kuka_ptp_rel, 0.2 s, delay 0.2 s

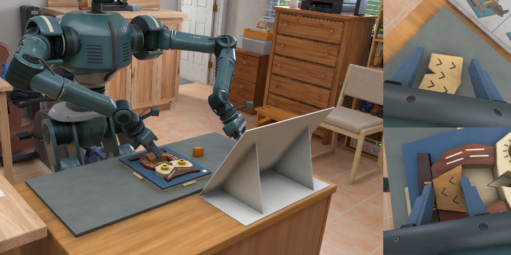R joints 86 32 -115 104 -81 29 -29, 412 3 55, 0 62 -79, 100 0 0, 39. L joints 89 50 -119 100 -142 63 104, 555 331 50, 56 32 -77, 49 -87 -1, 66. Torso joints 420. Base. Camera 1456 -781 633, -69 63 -35, 65 76 7

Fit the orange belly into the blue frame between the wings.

R: PTP_REL {A1 0.02, A2 0.01, A3 -0.02, A4 0.04, A5 -0.04, A6 -0.02, A7 0.05}
R: GRIP(49.8)
L: PTP_REL {A1 0.02, A2 0.03, A3 0.02, A4 0.08, A5 -0.03, A6 0.04, A7 0.02}
L: GRIP(26.4)
